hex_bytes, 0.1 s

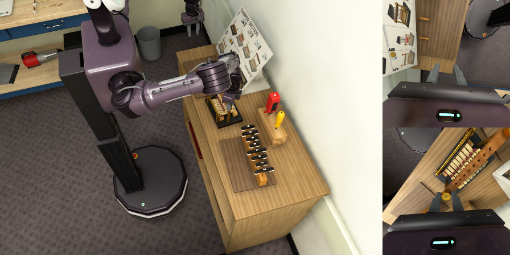R 139 1075 830, 0 100 -1, 43 1 90, 25. L -30 969 1239, 0 100 0, -95 0 -32, 33. Base. Camera 1229, -4 83 55, 100 4 0

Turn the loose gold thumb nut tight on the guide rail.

800800800800800800E78800800800800800800B27800800800
